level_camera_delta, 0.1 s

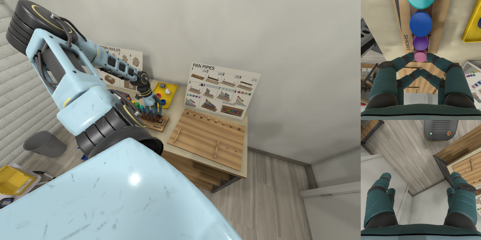R 409 252 -91, 0 100 0, -61 0 79, 112, tips 19 -66 131, 19 66 131, -19 66 131, -19 -66 131. L -136 538 467, 25 96 -9, 33 0 94, 18, tips 18 16 130, 19 -18 131, -19 -5 127, -19 5 127. Base. Head 52 53. Camera 658, 0 80 61, 100 0 0

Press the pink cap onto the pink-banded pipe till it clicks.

R500500500 L500513500500500500485t500471484i500545468m500530477r500471477 B500500500 E499500
